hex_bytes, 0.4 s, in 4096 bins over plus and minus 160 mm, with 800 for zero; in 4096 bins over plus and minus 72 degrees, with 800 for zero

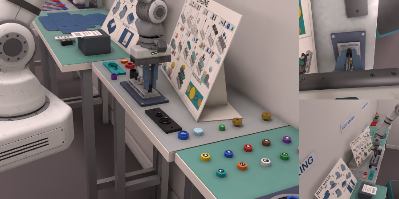R 12 431 1025, 0 100 0, -92 0 -40, 12. Base. Camera 481, 1 42 91, 100 -2 0

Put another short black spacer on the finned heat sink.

800800800800800800C13800800800
